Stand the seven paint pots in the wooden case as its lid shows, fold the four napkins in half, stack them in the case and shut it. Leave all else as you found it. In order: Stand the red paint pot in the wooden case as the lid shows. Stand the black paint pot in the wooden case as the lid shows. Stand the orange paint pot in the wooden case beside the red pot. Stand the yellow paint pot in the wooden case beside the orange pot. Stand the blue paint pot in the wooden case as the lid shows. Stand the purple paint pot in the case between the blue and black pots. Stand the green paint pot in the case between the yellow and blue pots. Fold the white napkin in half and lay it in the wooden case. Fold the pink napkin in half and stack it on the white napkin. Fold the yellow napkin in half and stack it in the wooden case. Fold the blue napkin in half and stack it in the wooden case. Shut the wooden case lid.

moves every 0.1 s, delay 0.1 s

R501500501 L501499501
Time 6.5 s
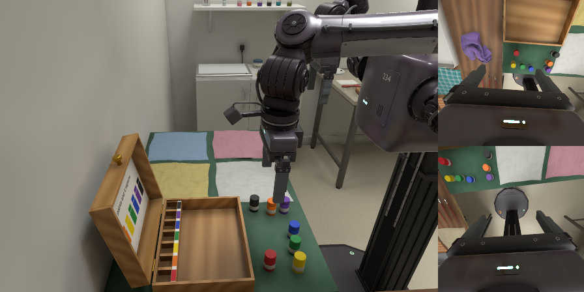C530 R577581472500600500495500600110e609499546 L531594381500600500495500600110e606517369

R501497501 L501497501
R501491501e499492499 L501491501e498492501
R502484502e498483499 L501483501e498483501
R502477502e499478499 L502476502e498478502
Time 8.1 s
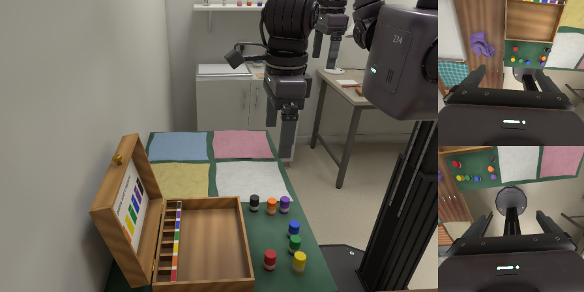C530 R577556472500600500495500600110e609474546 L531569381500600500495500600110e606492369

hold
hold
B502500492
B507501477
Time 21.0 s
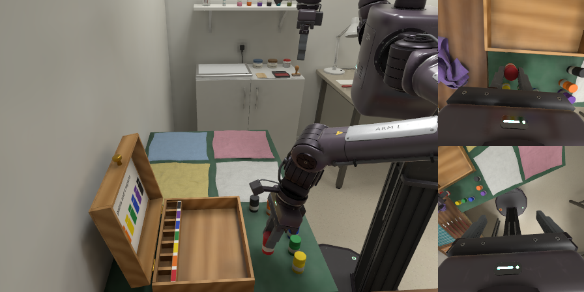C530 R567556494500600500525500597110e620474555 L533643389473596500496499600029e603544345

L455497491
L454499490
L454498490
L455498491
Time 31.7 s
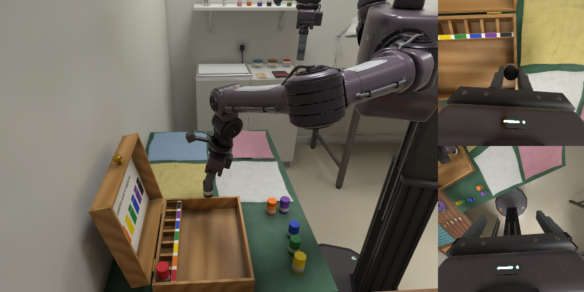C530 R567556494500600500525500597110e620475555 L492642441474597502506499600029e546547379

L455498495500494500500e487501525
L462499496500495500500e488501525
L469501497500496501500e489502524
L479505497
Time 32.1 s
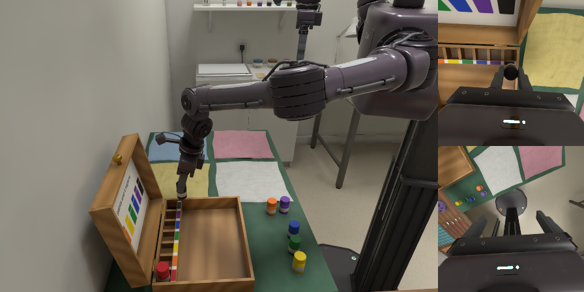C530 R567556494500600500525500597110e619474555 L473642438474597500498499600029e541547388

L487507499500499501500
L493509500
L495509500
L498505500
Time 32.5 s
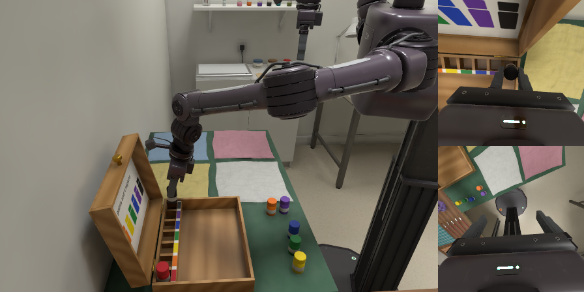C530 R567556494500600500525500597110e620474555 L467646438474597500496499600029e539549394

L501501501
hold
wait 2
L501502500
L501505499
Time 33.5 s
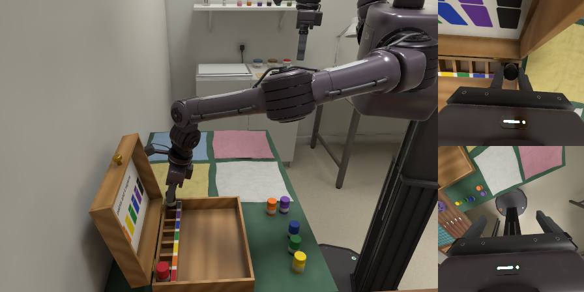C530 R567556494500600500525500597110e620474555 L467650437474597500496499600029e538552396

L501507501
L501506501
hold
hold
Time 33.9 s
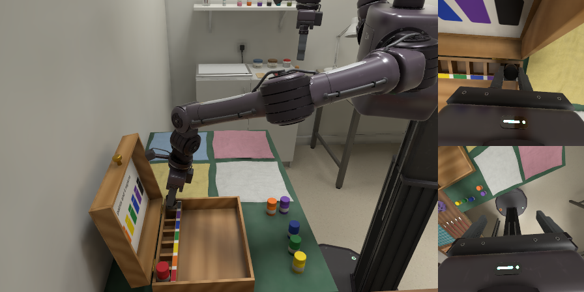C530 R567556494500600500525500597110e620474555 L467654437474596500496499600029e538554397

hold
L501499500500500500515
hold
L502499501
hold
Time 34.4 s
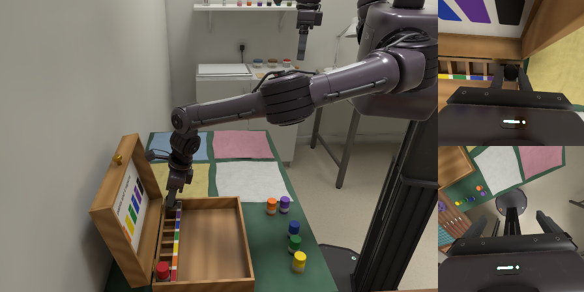C530 R567556494500600500525500597110e620474555 L466654437474597500496499600029e538554397

hold
hold
hold
hold
L502492500
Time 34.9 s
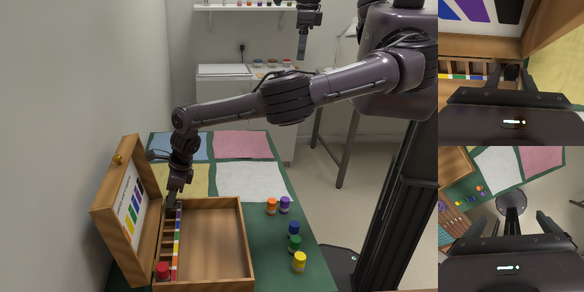C530 R567556494500600500525500597110e620474555 L467654437474597500496499600044e538554397

L504484500
L506476501
L511474501
L523481501499503498500e504488487
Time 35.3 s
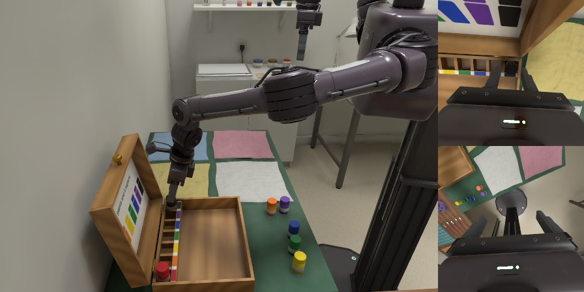C530 R567556494500600500525500597110e620474555 L468647437474596500496499600044e539551394

L536490501499505496500e506490484
L547497502499506495500e508495482
L552500503499507495500e509499482
L554501502499507494500e509500483
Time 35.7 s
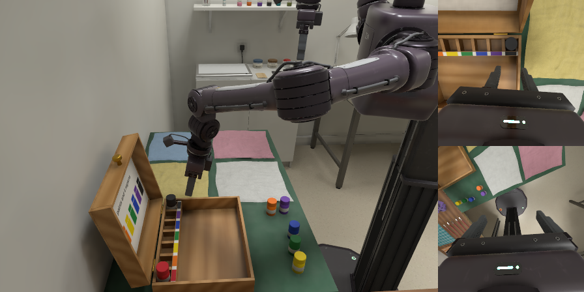C530 R567556494500600500525500597110e620474555 L485643438479598501504500600044e542547386

L554500502499507494500e508499486
L554500502499507494500e508500487
L554500502499507494500e507499489
L554501503499507495500
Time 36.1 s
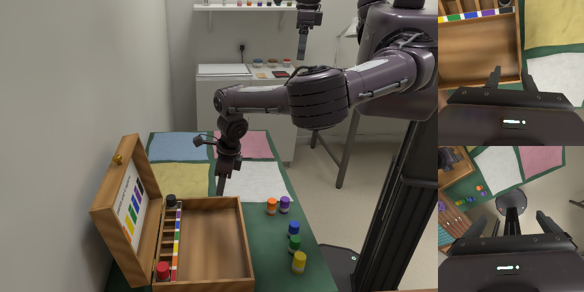C530 R567556494500600500525500597110e620474555 L508643439487599501515501599044e547546378

L553501502499507495500
L553500502499507494500
L552501502499507494500
L545506503499506495500
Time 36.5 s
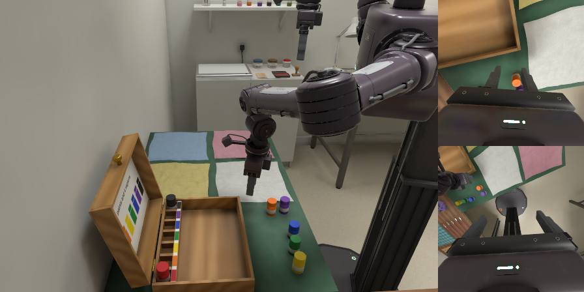C530 R567556494500600500525500597110e620474555 L531644440495600501526500597044e550547374

L535511503499504497500e497503503
L524518504500502498500e496506507
L514523504
L508523502
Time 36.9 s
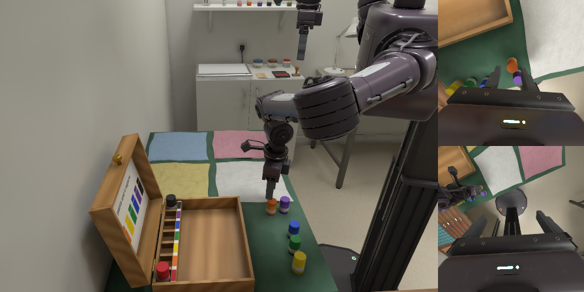C530 R567556494500600500525500597110e620474555 L545650442500600500531500595044e550550374

L504520501
L502517501
L501514501
L501507501
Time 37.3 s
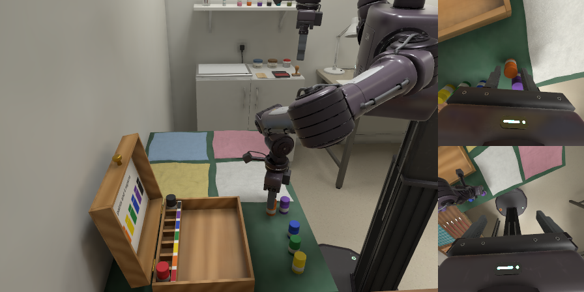C530 R567556494500600500525500597110e619474555 L546659442500600500531500595044e549554376

hold
hold
L501499500500500500496
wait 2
L501499501500500500496
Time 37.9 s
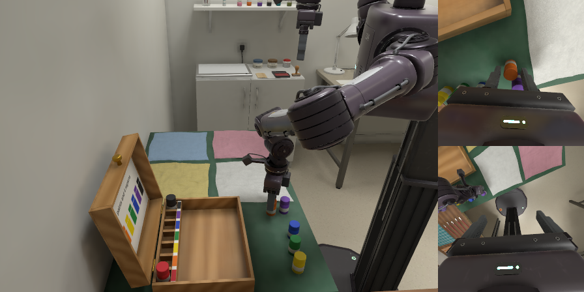C530 R567556494500600500525500597110e619474555 L546661442500600501531499595040e549555377

hold
L501499501500500501496
hold
L502500500500500500496
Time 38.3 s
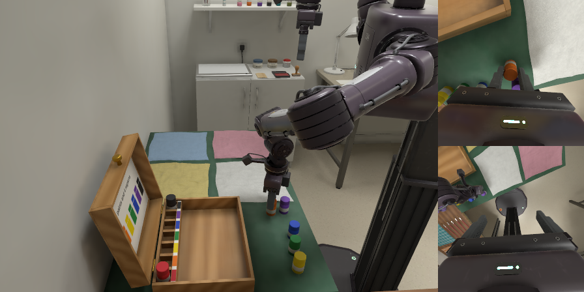C530 R567556494500600500525500597110e619474555 L546660442500600501531499595032e549555377

hold
L501500500499500500496
hold
hold
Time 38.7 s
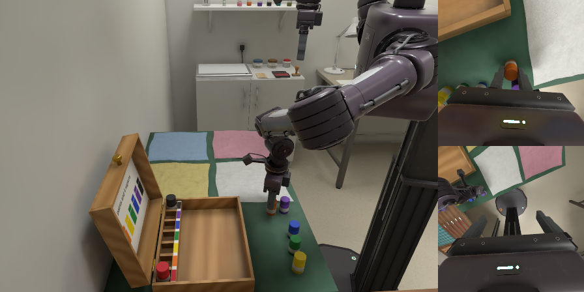C530 R567556494500600500525500597110e619474555 L546660442500600500531500595029e549555377

hold
hold
L501492500500500500500
L501483500
L501472501
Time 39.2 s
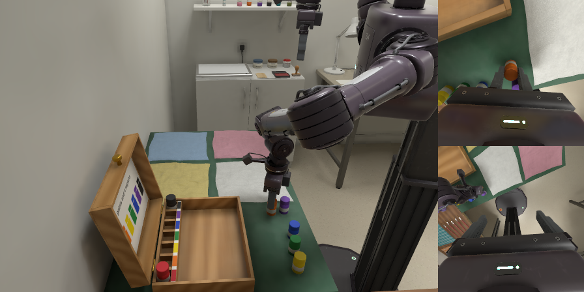C530 R567556494500600500525500597110e619474555 L546659442500600500531500595028e549555377

L501465500
L498465498500502500500e503483493
L493470494500505500500e505484492
L482482484500510500500e510487487
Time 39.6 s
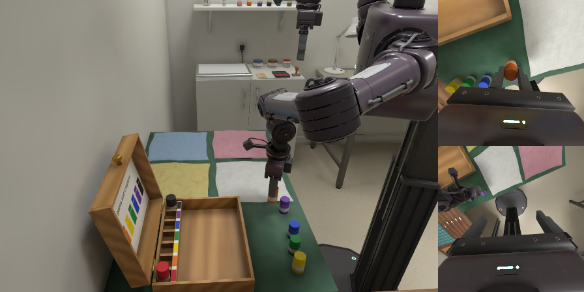C530 R567556494500600500525500597110e619474555 L545646441500600501532500595028e550549373

L472492476500515500500
L467497472499518500500
L467498471499518501500
L467498471500518501500
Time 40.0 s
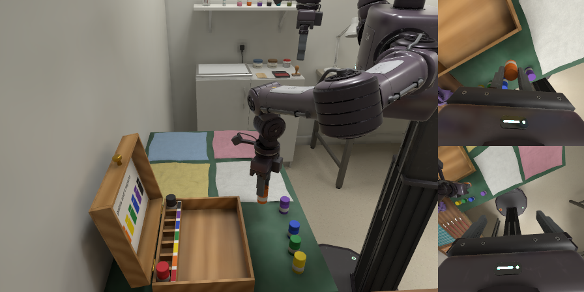C530 R567556494500600500525500597110e620474555 L534641432500600500551500586028e556545367

L468497472500518500500
L468497472499518500500
L467497472499518501500
L467497472500518501506
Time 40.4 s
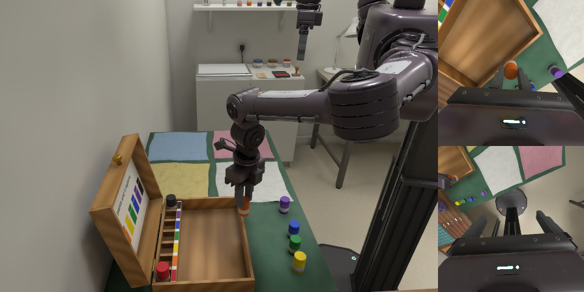C530 R567556494500600500525500597110e620474555 L520640419500600500572500569028e560544363

L467497472500518501500e497495502
L468498472499518500500e492494506
L467497472499519500500
L468497473500519501500
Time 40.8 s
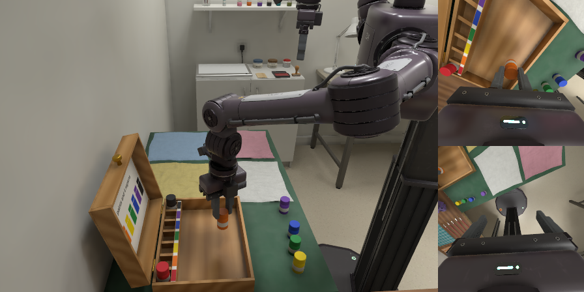C530 R567556494500600500525500597110e619474555 L505640406500600500588500547028e559542364

L468497472500518501500
L468497472499518501500
L468497473499517501500
L471499479500514500500
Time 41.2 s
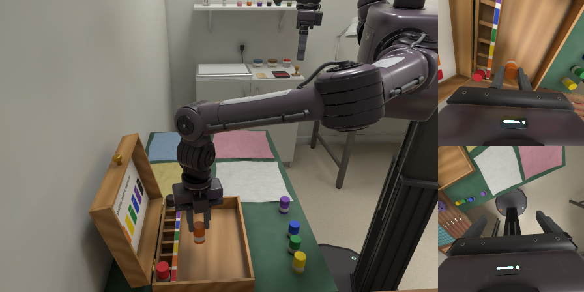C530 R567556494500600500525500597110e620474555 L490639393500600501598500521028e554541368

L474502486500510500500
L476506493499505501500
L477509498
L481511500
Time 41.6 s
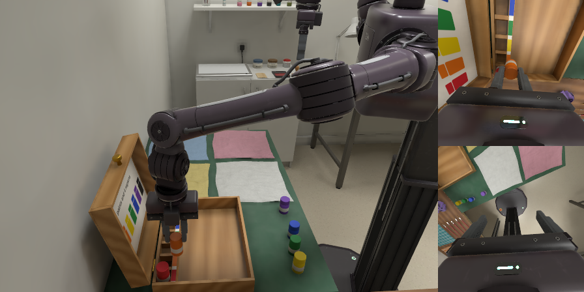C530 R567556494500600500525500597110e620474555 L477640385500600501600500506028e547543378

L486510500
L493510500
L499509500
L502505500
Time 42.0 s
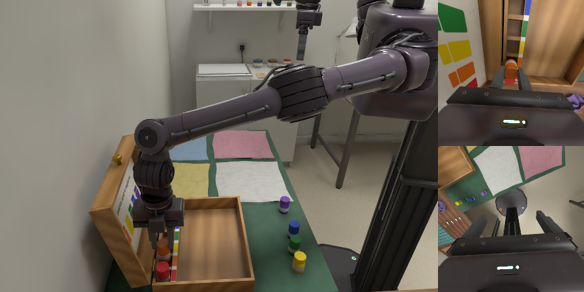C530 R567556494500600500525500597110e620474555 L470646385500600500600500506028e541549389

L502501501
hold
hold
hold
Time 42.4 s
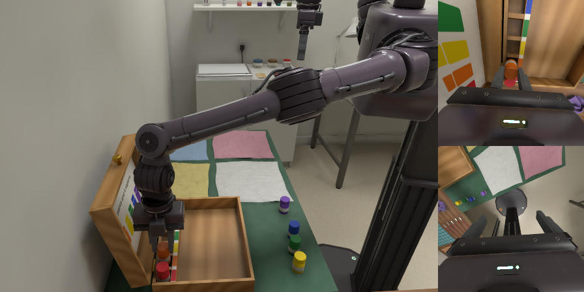C530 R567556494500600500525500597110e620474555 L470647385500600500600500506028e541550390

hold
L502501502
L503505502
L503508501
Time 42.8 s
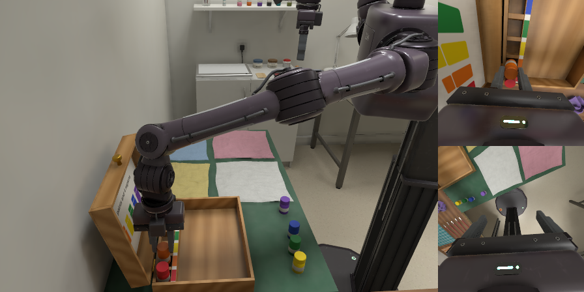C530 R567556494500600500525500597110e620474555 L470648385500600500600500506028e540550390

L503508500
L502507501
L503507501
hold
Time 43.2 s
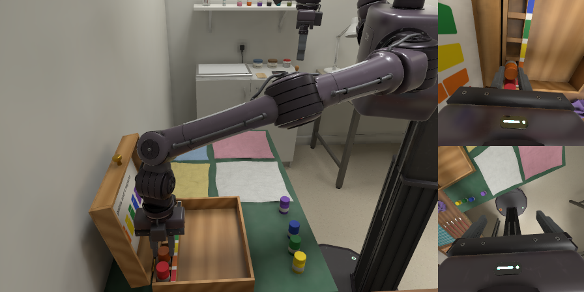C530 R567556494500600500525500597110e620474555 L470652385500600500600500506028e540552391

hold
hold
L502500501500500500516
hold
hold
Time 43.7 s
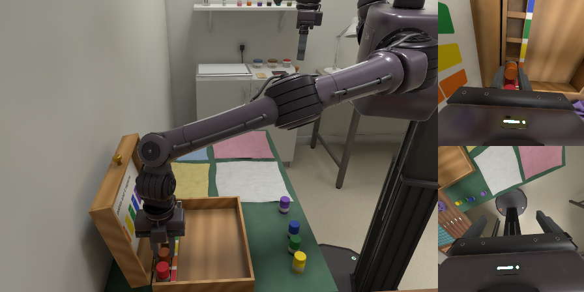C530 R567556494500600500525500597110e620474555 L470653385500600500600500506028e540553392

hold
hold
hold
hold
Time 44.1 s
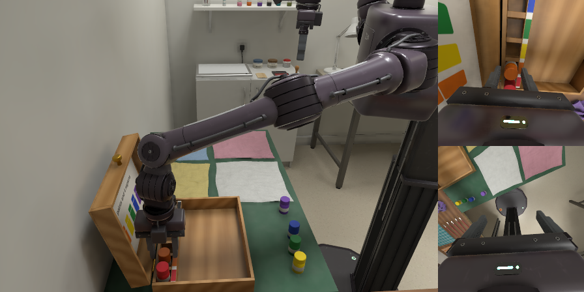C530 R567556494500600500525500597110e620474555 L470653385500600500600500506044e540554392

hold
hold
L503498501
L503498501
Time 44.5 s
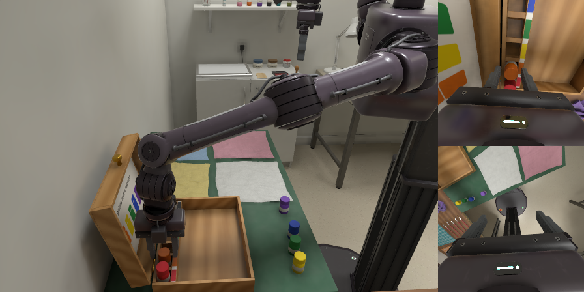C530 R567556494500600500525500597110e620474555 L470653385500600500600500506044e540553392

L503498501
L503498501
hold
hold
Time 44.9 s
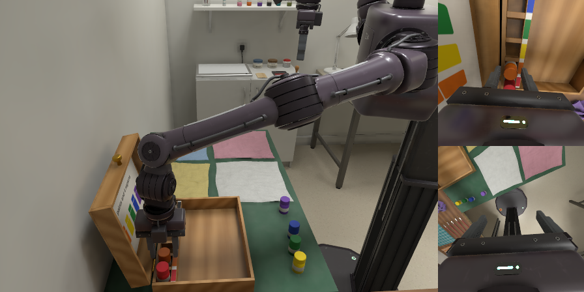C530 R567556494500600500525500597110e620474555 L471653386500600500600500506044e540553391

L503491501
L504484500
L506479500
L510479501e505483486
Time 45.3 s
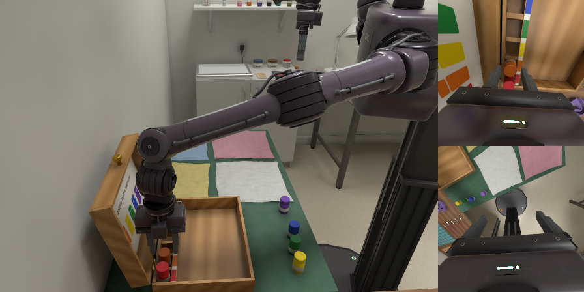C530 R567556494500600500525500597110e620474555 L471649385500600500600500506044e541551389

L523486501
L537494501500500499503
L546498501
L550500502
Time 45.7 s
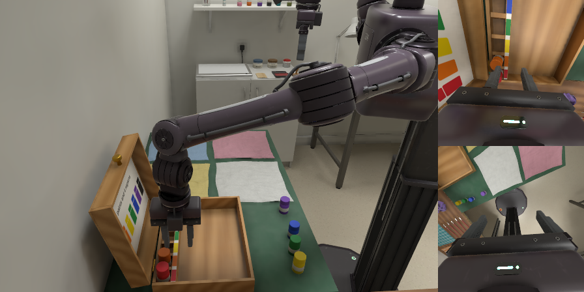C530 R567556494500600500525500597110e620474555 L482644386500600500600500506044e548544376

L551500503
L551500503
L551500503
L551501502
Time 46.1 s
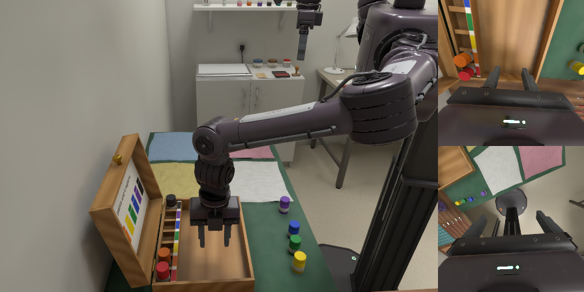C530 R567556494500600500525500597110e620474555 L504645387500600500600500506047e563543360

L551501502
L551501502
L551501502
L551501502
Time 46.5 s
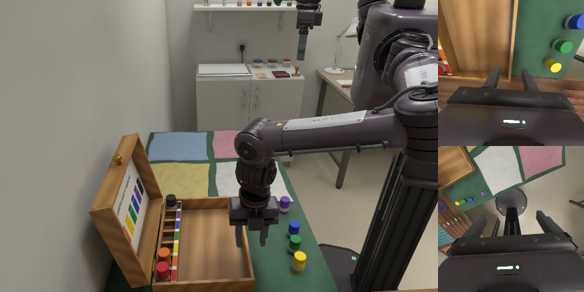C530 R567556494500600500525500597110e620474555 L526645387500600500600500506047e580544351

L550501502
L547502502e539504491
L539506501
L530512502
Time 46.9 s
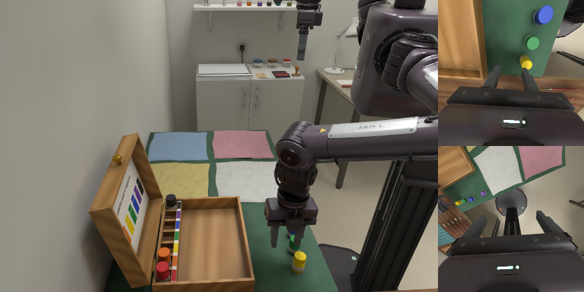C530 R567556494500600500525500597110e620474555 L547646388500600500600500506047e597545346

L523518501500500500500
L516520501
L510519500
L504518500e486497502
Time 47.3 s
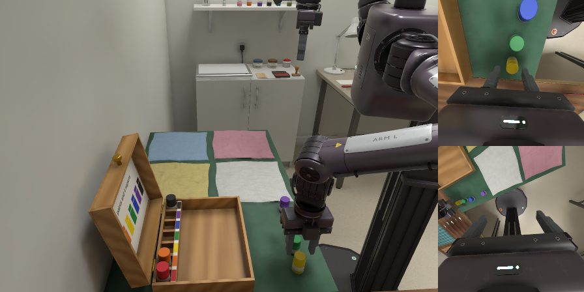C530 R567556494500600500525500597110e619474555 L556654388500600500600500506047e602546345

L502516501e483496502
L501513501e485498502
L501507501
hold
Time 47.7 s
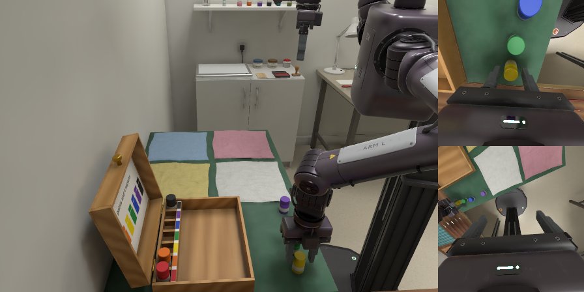C530 R567556494500600500525500597110e619474555 L556661388500600500600500506047e596544346

hold
hold
hold
hold
L500500500
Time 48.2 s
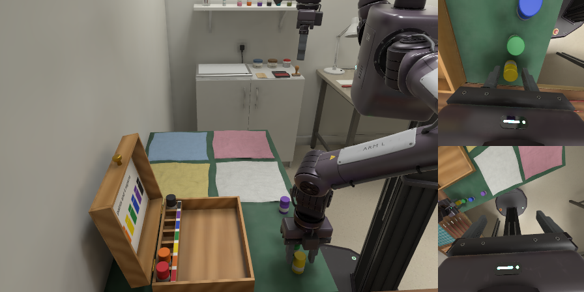C530 R567556494500600500525500597110e620474555 L556661389500600500600500506047e596544346

L499500500
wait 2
L501499501
hold
L501499501500500500495
hold
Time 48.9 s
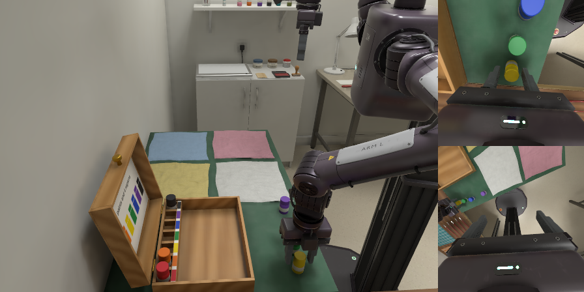C530 R567556494500600500525500597110e620474555 L556662388500600500600500506047e596544346

hold
hold
L501499501500500500495
hold
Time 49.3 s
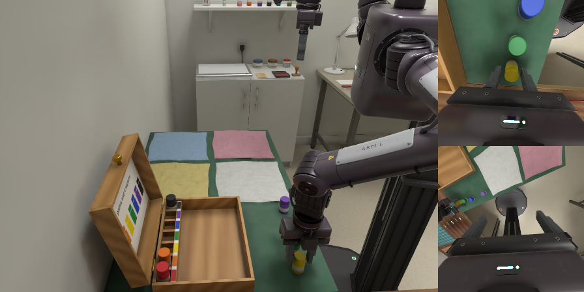C530 R567556494500600500525500597110e620474555 L556662388500600500600500506037e596544346

L501499500500500500495
hold
L501500500500500500495
hold
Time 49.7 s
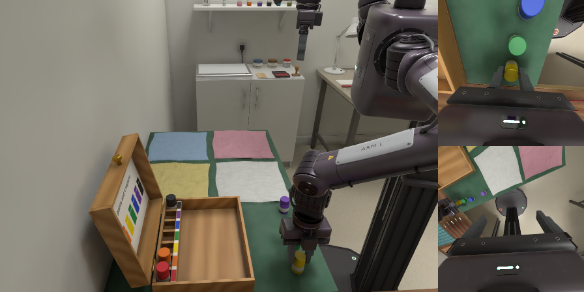C530 R567556494500600500525500597110e620474555 L556662388500600501600500506029e596544346

L501500501500500501495
hold
L501500501500500500495
hold
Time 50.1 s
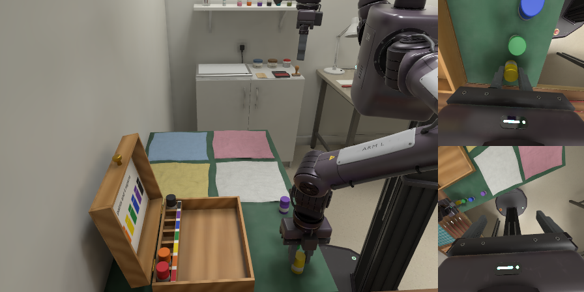C530 R567556494500600500525500597110e620474555 L556662388499600501600501506029e596544346

hold
L501492501
L501483501
L502472500
